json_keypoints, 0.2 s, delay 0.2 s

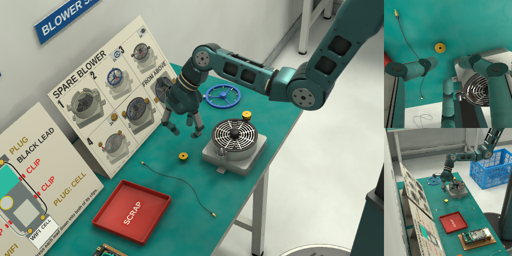R 443 226 114, 1 0 -100, -36 -93 -1, 38, tips 0 -27 152, 24 14 152, -24 14 152. Camera -400 712 1076, 61 -36 -70, -57 -82 -7
{"arm": {"points": [442.4, 225.9, 234.0, 453.9, 253.2, 114.2, 433.0, 199.6, 113.8], "thumb": [0.0, -26.9, 152.1], "index": [23.5, 13.6, 152.4], "middle": [-23.5, 13.6, 151.9]}}

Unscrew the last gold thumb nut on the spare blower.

{"arm": {"points": [435.2, 184.6, 248.0, 452.7, 208.1, 128.2, 418.7, 161.5, 127.9], "thumb": [0.0, -26.7, 152.0], "index": [23.4, 14.1, 152.4], "middle": [-24.4, 14.2, 151.9]}}
